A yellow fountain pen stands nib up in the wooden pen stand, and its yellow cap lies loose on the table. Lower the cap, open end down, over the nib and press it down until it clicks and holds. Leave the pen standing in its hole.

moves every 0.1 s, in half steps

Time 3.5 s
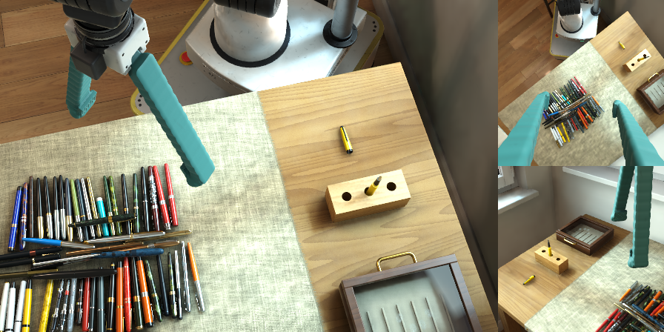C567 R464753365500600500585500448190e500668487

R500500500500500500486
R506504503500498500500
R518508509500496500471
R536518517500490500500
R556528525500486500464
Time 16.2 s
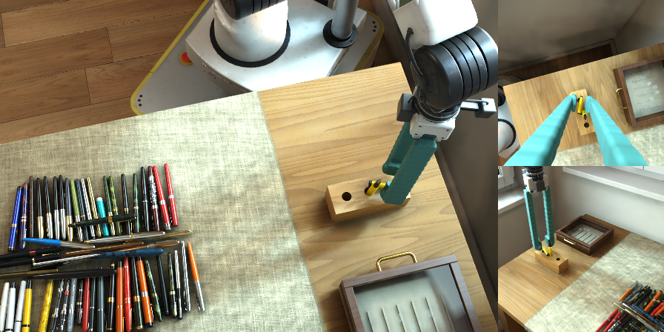C567 R574818374500600500485500401026e520669482

hold
hold
hold
R498502501
R496506502
R496508502
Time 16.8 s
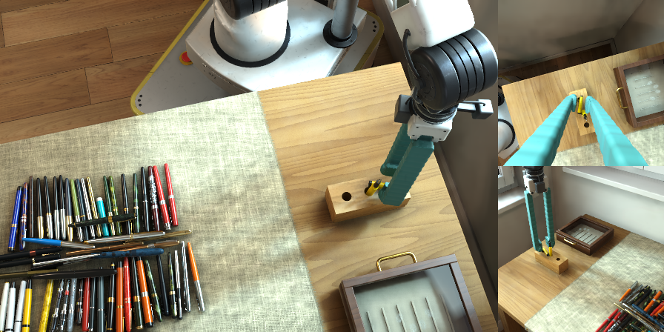C567 R574819374500600500485500401026e520669482

R496510502
R496510500
R496510500
R498512501
R500512500
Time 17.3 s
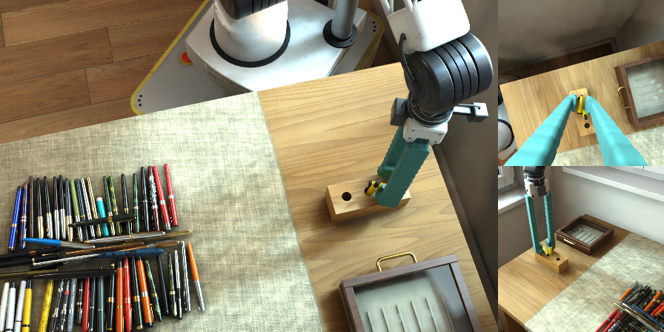C567 R573822374500600500485500401026e520669482

R500510500
R498510501
R498512501
R500500500
hold
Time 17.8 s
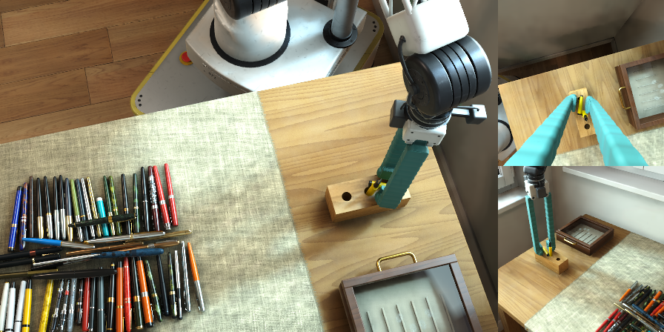C567 R573823374500600500485500401026e520669481

hold
hold
hold
hold
R500502500500500500474
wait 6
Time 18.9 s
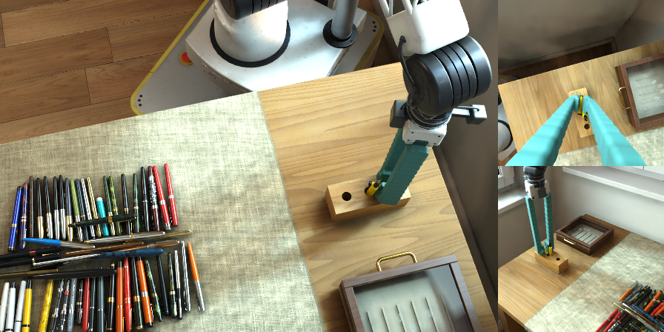C567 R573823374500600500485500401010e521669481

hold
hold
hold
hold
R503498501
R505496502
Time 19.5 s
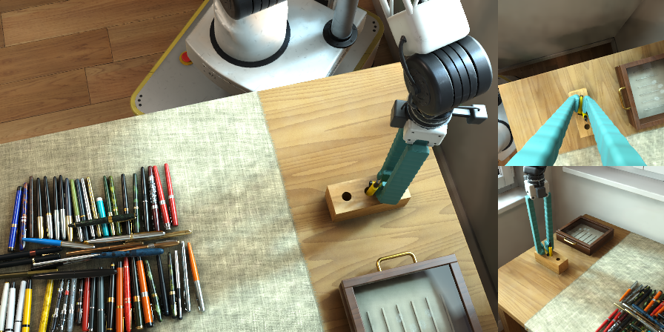C567 R573823374500600500485500401009e521669481

R509494500
R511494499
R509498500
hold
hold
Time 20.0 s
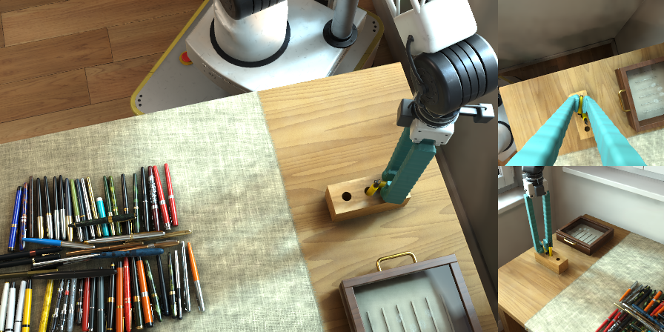C567 R575822374500600500485500401009e521669481

hold
R500492500501500497500
R503484501500500491500
R505472502499500480500
R505462502497500470500
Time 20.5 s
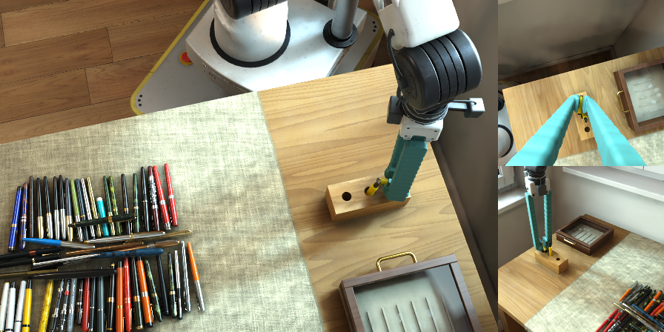C567 R576818374510600500485501401009e518669484

R504456500496500463500
R504456500496498463500
R504454500496498463500
R504454498498498462500
R499456498498498462500
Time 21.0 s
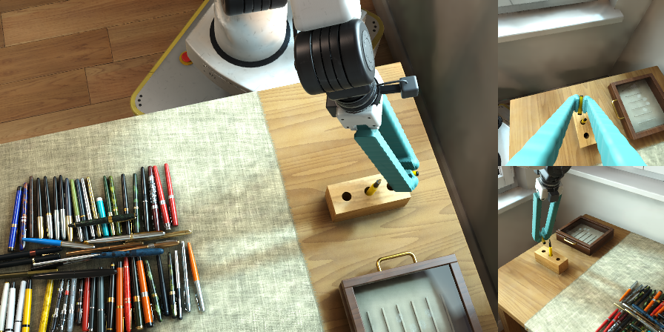C567 R577806374544590498488504401009e510667495

R496456497499498464500
R495454498499500464500
R494456497498500462500
R488458495498498462500
R483462493498496462500
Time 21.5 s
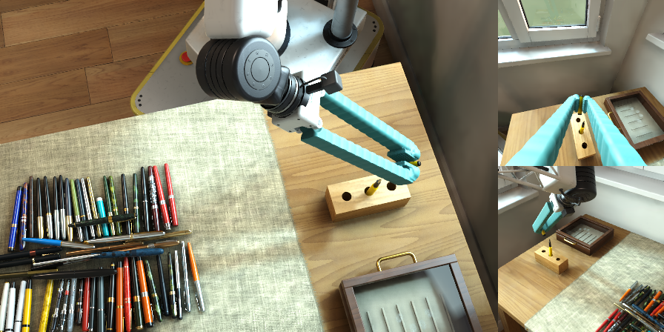C567 R575794373572569496490505401009e506667494

R476466493498498462500
R473472492498498462500
R468484492498496462500
R470500491500496462500
R476512493500496462500
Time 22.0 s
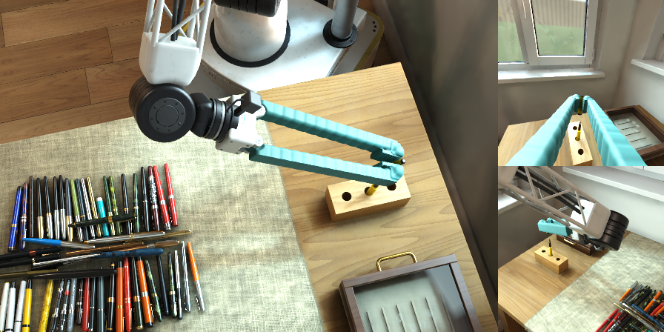C567 R567790371592539496493506400009e499670476

R484520495498496462500
R490520498498496462500
R496518500499498464500
R498512501499498473500
R500506500499496480500
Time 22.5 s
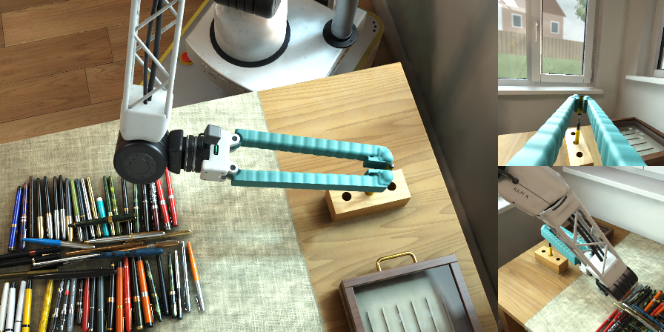C567 R565794370600509496496506400009e485679446

R502502499
R500502500501498497500
hold
hold
R501510502
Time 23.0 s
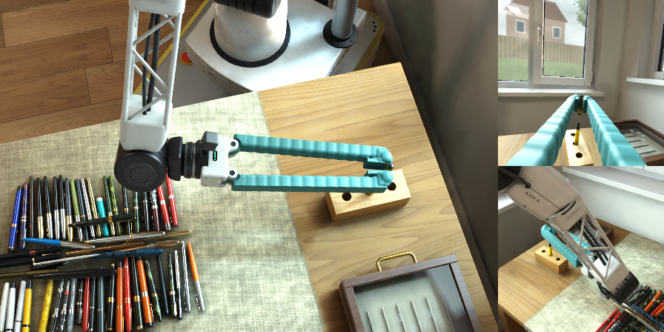C567 R565794370600506498497506400009e484681441

R499518503499500498500
R496522502
R496522502
R498518501
R500514500
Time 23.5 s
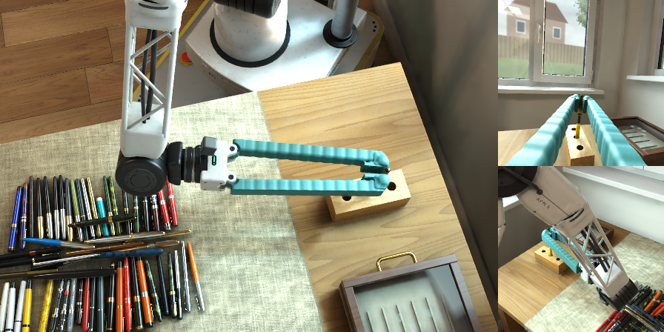C567 R564800370600505497497506400009e481684436

R500512500
R498512501
hold
R500502500
hold
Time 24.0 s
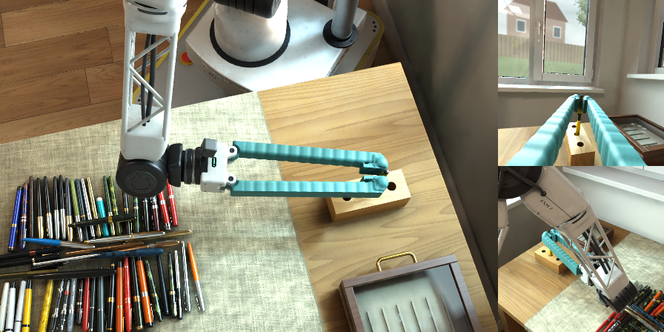C567 R564802371600505498497506400009e481685434

hold
R498506501
R498514501
R498520501
R498522501
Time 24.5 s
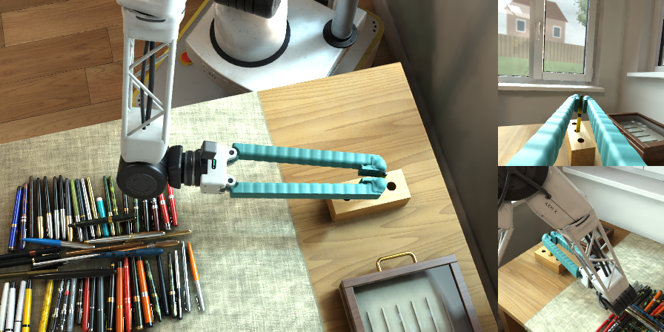C567 R564805371600505497497506400009e480686432

R498518501
R498516501
R499512503
R500510500
R500508500
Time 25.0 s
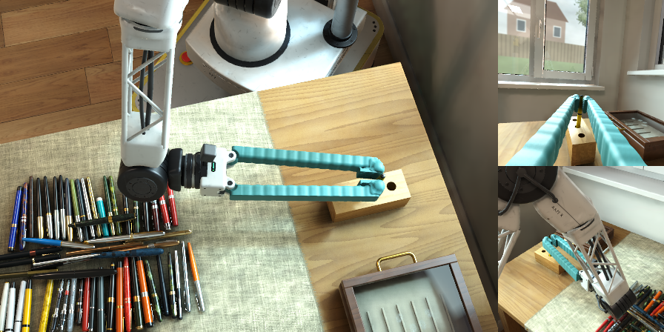C567 R564808371600505497497506400009e478688428

hold
hold
R500502500
R500498500
R500496500
R500494500
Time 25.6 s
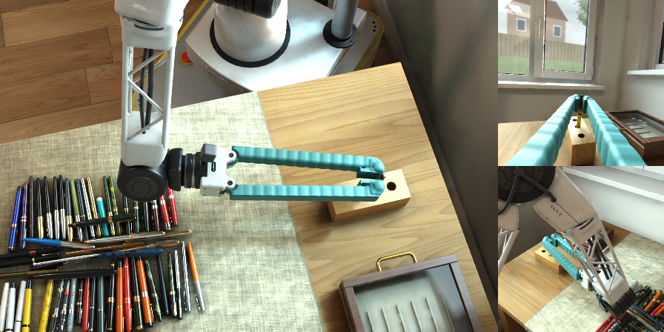C567 R564807371600505498497506400009e479688429

R500494500
hold
hold
hold
R498504501498500496500
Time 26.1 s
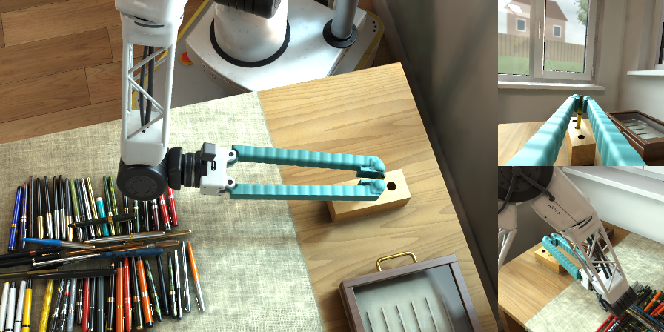C567 R564807371600505497497505400009e479687430

R496506502497500495513
hold
R499500503
R501500502
hold
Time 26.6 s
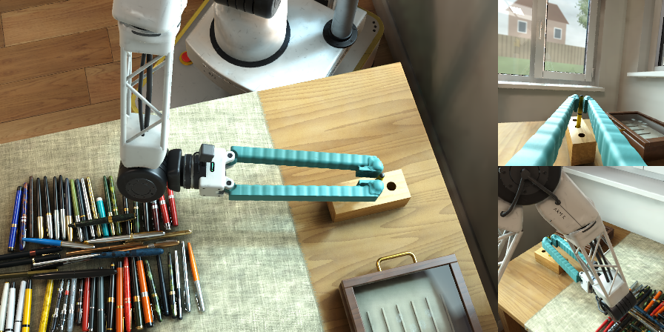C567 R564808371600503497497504400016e477689427

hold
hold
hold
R497500499500500500528
R487496500
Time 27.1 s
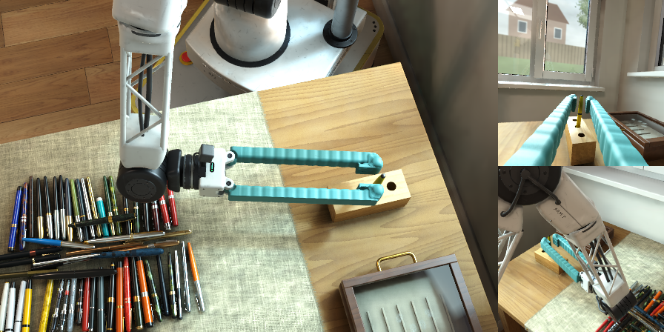C567 R563808371600503497497504400030e477689427

R476490501500500500534
R461480503
R454470502
R453458500
R460454501
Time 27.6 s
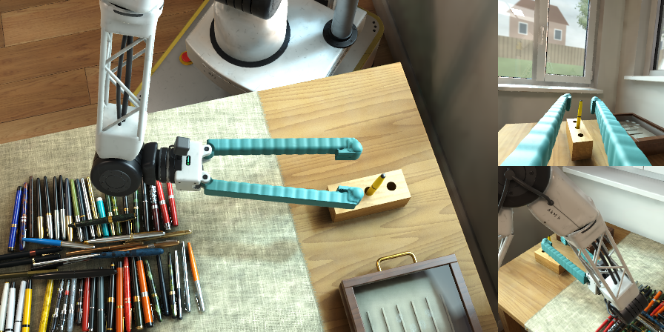C567 R552800371600504497497504400060e474686434

R470460503
R480470501499500498500
hold
R498496501
R500500500
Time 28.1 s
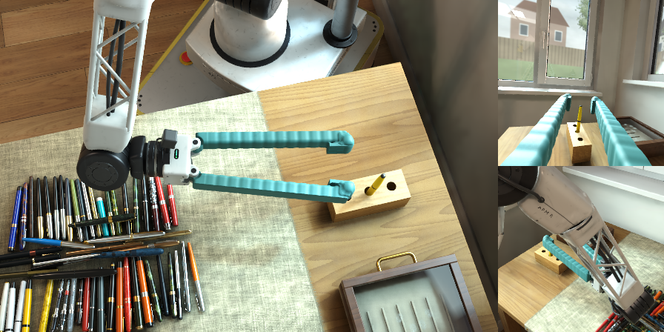C567 R549795372600503497497504400060e474684439

hold
hold
hold
hold
hold
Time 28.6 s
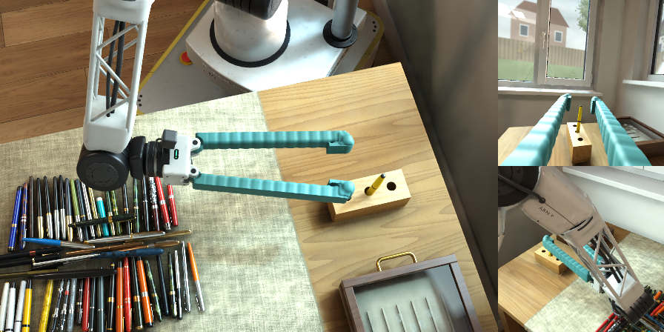C567 R549795372600503497497504400060e474684439

hold
hold
hold
hold
hold
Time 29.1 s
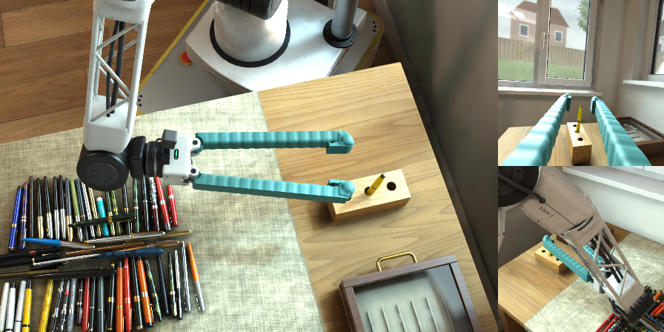C567 R549795372600503497497504400060e474684438

done
